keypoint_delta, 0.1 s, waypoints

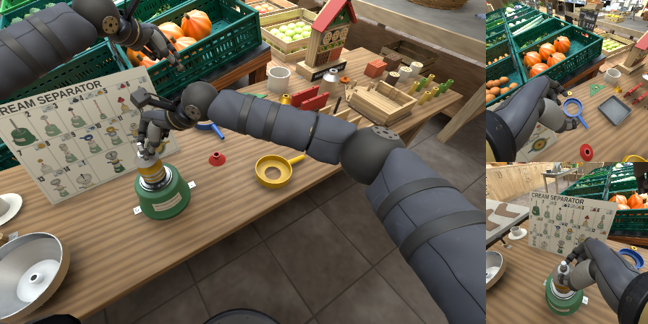R -242 408 376, -48 82 -32, -58 -1 82, 12, tips 15 26 124, 15 62 126, 6 45 63, -10 42 56, -22 42 51. L -176 297 601, 54 82 18, 31 0 -95, 35, tips 15 -12 124, 15 -81 125, 6 -44 74, -10 -40 66, -21 -39 59. Base. Head 6 50. Camera 1406, 0 77 64, 100 0 0

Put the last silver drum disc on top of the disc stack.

R500524501493498508507499488t501513497i502488496m500500500r500499501l500500500 L499500499502500496499500505t499500500i500500500m500500500r500499500l500500500 B500500500 E496501
